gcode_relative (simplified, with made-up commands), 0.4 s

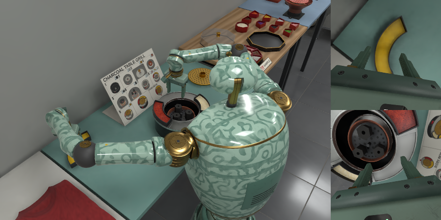R 526 -20 173, 2 -3 -100, 87 49 0, 71. L 562 528 83, 26 -19 -95, -59 -81 0, 72. Base. Camera -487 624 1130, 64 -37 -67, -50 -87 0

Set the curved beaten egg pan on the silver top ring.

T1 G91 G1 X13.4 Y-38.4 Z1.5 A2.8 B1.6 C-16.1 S71.4
T2 G91 G1 X-1.3 Y4.5 Z-2.6 A0.3 B-0.3 C-2.2 S71.7
